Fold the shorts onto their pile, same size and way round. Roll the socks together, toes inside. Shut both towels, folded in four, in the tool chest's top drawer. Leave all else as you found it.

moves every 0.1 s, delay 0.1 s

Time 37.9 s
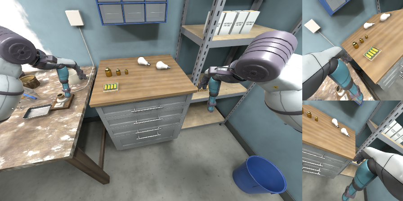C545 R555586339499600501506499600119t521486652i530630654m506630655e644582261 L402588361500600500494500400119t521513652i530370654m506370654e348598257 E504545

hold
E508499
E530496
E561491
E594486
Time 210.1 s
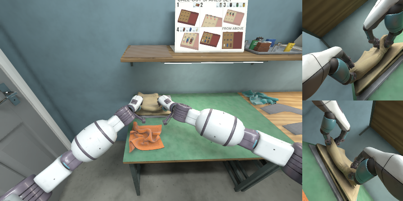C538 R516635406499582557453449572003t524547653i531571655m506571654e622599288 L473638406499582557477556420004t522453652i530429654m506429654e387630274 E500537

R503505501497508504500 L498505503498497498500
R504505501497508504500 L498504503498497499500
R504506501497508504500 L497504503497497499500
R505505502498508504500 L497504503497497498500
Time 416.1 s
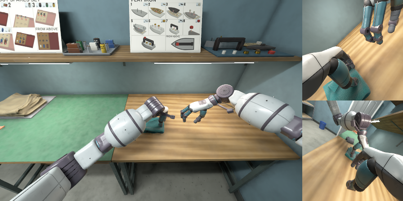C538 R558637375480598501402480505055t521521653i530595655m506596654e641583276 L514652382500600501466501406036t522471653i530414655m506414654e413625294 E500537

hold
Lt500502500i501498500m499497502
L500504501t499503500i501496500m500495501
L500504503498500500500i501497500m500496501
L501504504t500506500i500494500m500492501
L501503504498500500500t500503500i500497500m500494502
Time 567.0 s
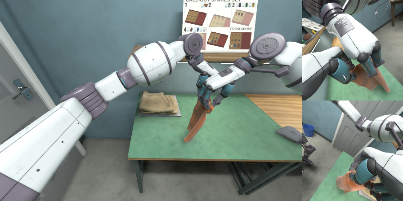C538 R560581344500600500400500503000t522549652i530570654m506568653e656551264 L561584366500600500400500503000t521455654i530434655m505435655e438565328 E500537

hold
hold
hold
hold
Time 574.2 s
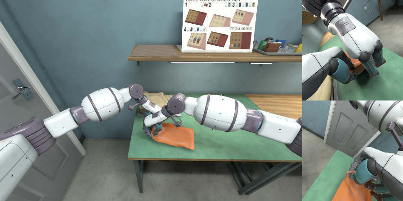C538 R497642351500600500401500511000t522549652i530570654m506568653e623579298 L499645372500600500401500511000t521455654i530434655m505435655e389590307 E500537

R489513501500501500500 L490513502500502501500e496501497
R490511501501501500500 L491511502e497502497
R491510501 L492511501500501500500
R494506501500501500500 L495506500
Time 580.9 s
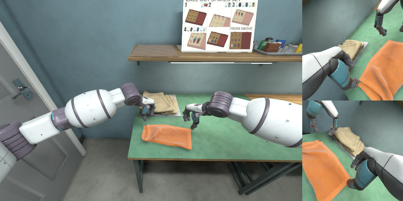C538 R554632364500600499478501597045t521525653i530590655m506590655e651569268 L491635379500600498451498413045t521475653i530410655m506410655e377588301 E500537

R504511510499515499500 L507511502499487501500
R502514508499514500500 L507514502499489501500e513507505
R501515508499513500500 L506515501499489501500e512507505
R501514508499513499500 L506514501499489501500
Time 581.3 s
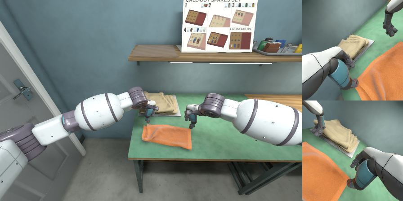C538 R555637369499600497501503600044t521526653i530590655m506590655e647573272 L494640380500600497469497405045t521475653i530410655m506410655e383592303 E500537

R500514507499513499500 L505515501499489501500
R500512507500512500500 L505513501499490501500
R501508505500507500500 L503509500
hold
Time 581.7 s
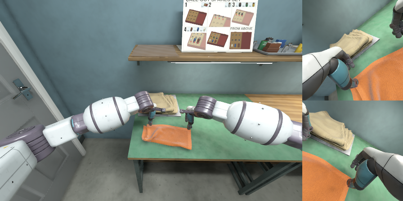C538 R556642372499600496520504598044t521526653i530590655m506590655e643578277 L496645380499600495485495401045t521475653i530410655m506410655e389596304 E500537

L500499500501500500500
hold
hold
R500505500 L500505500
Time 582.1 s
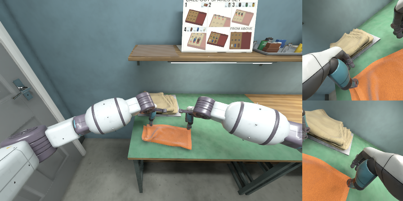C538 R556643373499600496522504597044t521526653i530590655m506590655e642578277 L496646380499600496487495401045t521475653i530410655m506410655e390597305 E500537

R500509499e499500500 L500509500
R500511498 L500511500
R500510499 L500510500
R499511498 L500511500
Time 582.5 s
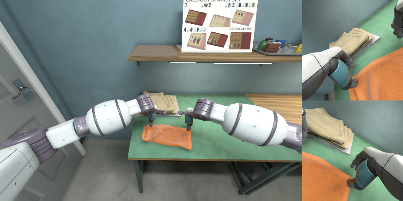C538 R556646372499600496522504598044t521526653i530590655m506590655e642579277 L496649381499600496486496401045t521475653i530410655m506410655e390598304 E500537

R500510499 L500509501
R500510499 L500510500
R500510499t500502500i500498500m500498500 L500510499t500499500i500502500m500502500
R500505498t500505500i500495500m500494500 L500506499t500495500i500505500m500505500
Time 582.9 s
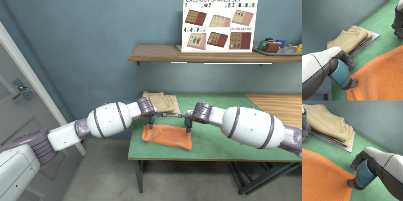C538 R556651372499600496522504598044t521526653i530590655m506590655e642581277 L496654380499600495486495401045t521475653i530410655m506410655e390600303 E500537

R500502497t500501500i500498500m500498500 L500502498499500500500m500505500
R499501497t500504499i500497499m500498499 L499502497
R499501498499500500500t500501500i500498500m500498500 L499502497t501496500i500503500m500503500
R499501498t500503500i500495500m500495500 L499502497499500500500t501496500i500505500m500505500
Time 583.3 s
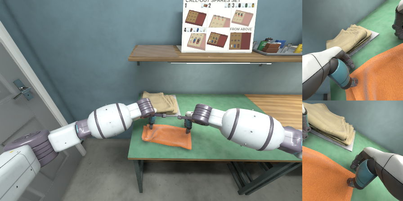C538 R556652371499600496522504598037t521530653i530587655m506587655e642582276 L496655380499600494486494401036t520471653i530415655m506415655e390601303 E500537

R500501498499500500500 L499502497i500505500m500505500
R500501497t500503500i500495500m500495500 L500502497t501497500i500504500m500504500
R500500497t500504501i500495500m500495500 L500502497t500495500i500504500m500504500
R499500496501500500500t500506501i500495500m500495500 L499502496502500500500t501493501i500505500m500505500
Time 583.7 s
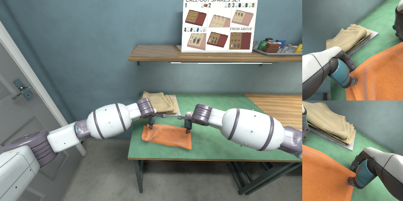C538 R555652370499600495522506597028t521534653i530582655m506582655e642582276 L496655378499600494486493401027t521467653i530420655m506420655e390601302 E500537

R499500496503500499500t500502501i500495500m500495500 L499501495504499500500t501497501i500506500m500505500e494500497
R499500496505500499500t500504500i500495500m500495500 L499501495505499499500t501496500m500504500
R499500497505500499500t500503499i500498499m500499499 L500502496505500499500t500495500i500504500m500504500
R499500497t501509498i500495499m500497499 L500502496t500495500i500506500m500506500
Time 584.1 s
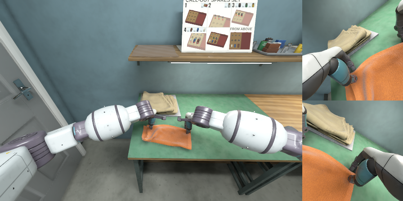C538 R555652368499600499522501598016t522540653i530576655m506576655e643582275 L496654377500600498487498401015t521461653i530426655m506425655e388601301 E500537

R499500498499500500500t501514496i500492497m500496498 L500502497500500500500i500506500
R499500499t501514496i500491498m500495499e500495503 L499502498498500501500t501495500i500506500m500506500
R500500499498500500500e501495502 L499502498t501495500i500507499m500507499
Ri500494498m500497499 L500502498499500500500t500495500i500507499
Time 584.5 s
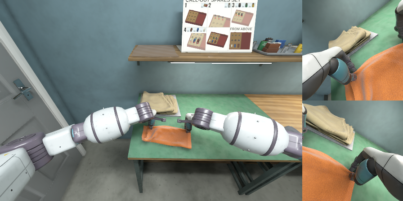C538 R555652367500600499522501598002t522549651i530571653m506572653e643582274 L496654376500600499487499401006t521456653i530431655m506429655e387601301 E500537

R500500499t501509497i500494498 Lt500493500i500507499m500506500
Ri500493498m500497499 Lt500498499i500503499m500506499
Lt500495499i500505499m500503499
Lt501487497i499510497m501506498
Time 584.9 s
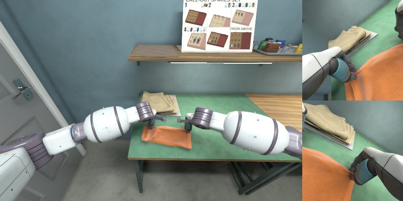C538 R555651366500600498522502598001t522549651i530570654m506570653e643581275 L496654375500600499487499401001t521456655i530435656m505434656e387601301 E500537

Lt502480495i499512496m501507497
Lt502477493i499515494m501508496
hold
Lm500509496
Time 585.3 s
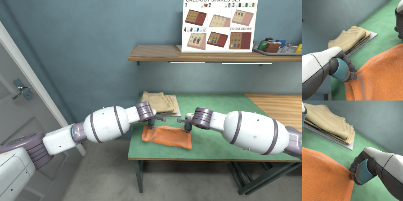C538 R555651366500600498522502598001t522549651i530570654m506570653e643581275 L496654375500600499487499401000t521455655i530435655m506434656e387601301 E500537

Rt500510497
Rt501511496i499492497m501497499 Lt502475492i499515495m501509496
R500497500t501513496i499491497 L500500499t502474491i499516494
R500493500i499490497m500496499 L500496499
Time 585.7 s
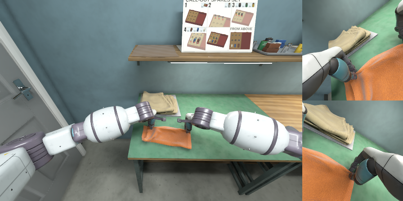C538 R555651366500600498522502598001t522549651i530570654m506570653e643581275 L496653375500600499487499401000t522455655i531435656m505436656e387601301 E500537

R500491501 L500493499
R500491500t501514495 L499491499t502475491
R500488496501500500500i500489496m501496498 L499489496501501500500
R499485493503499500500 L498486492502501500500
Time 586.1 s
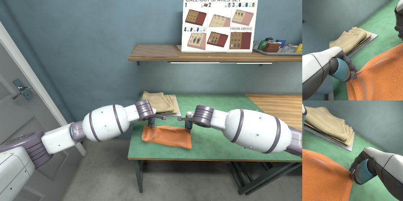C538 R555648366500600498522502598000t522549652i529570654m505569653e644580274 L495650375500600499487499401000t522453655i532436656m506438655e387600301 E500537

R498484491504498499500 L498484490503501500500
R498486491503499499500 L499485491503501499500e492494498
R499492495 L499492495502501499500
R500498499500500500500 L499498499
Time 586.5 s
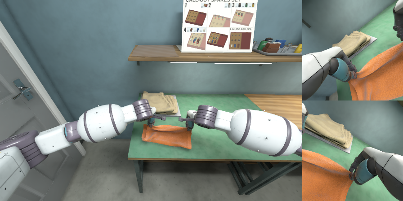C538 R554641363501600503520496598000t522549652i530570654m506569653e646578272 L495644371501600503485504401000t522453655i532436656m506438655e383598300 E500537

hold
hold
hold
hold
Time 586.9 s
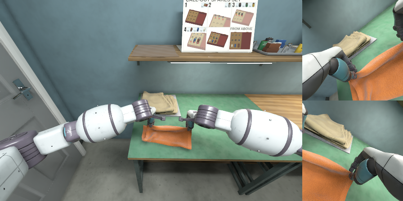C538 R554641363501600503520497598000t522549652i530570654m506569653e646578272 L495644371501600503485503401000t522453655i532436656m506438655e383598300 E500537

hold
R498495494501499500500 L498495494501500500500
R497489488503498500500 L497489489503500500500
R497486486503498499500 L496486486503500500500
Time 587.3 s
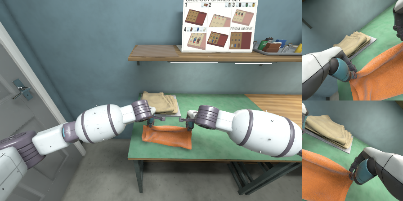C538 R554640361501600504519496598000t522549652i530570654m506569653e646578271 L494642369501600504485504401000t522453655i532436656m506438655e382598299 E500537

R497487486503497499500 L496487485503500500500
R496488487503497500500e506492494 L495489486503500500500
R497488487503498500500 L496489487503500499500
R496489485503498499500 L496489485503500499500
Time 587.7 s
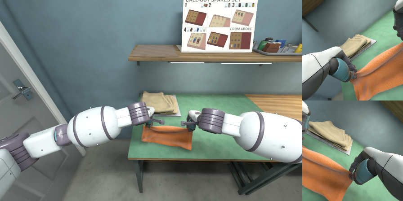C538 R552634355501600510516490598000t523549652i530570654m506569653e649575268 L493637364501600510485510402000t522453655i532435656m506438655e378597297 E500537

R496490483502498499500 L495490483503500500500e491496495
R496491482502498500500 L495491482502500500500e491496496
R496491482503497500500 L496491483502500500500e492497495
R496492482503497500500 L496492483503500500500e492499494
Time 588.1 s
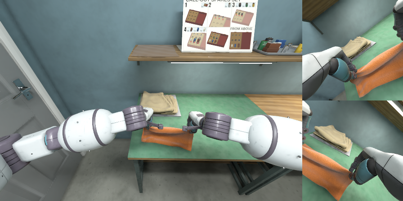C538 R550629347501599515512485598000t523549652i530570654m506569653e652573264 L490632356502599514485515402000t522453655i532435656m506438655e373596294 E500537

R497491485503498500500 L496491484503500500500
R498495490 L497496490
L499498497
hold
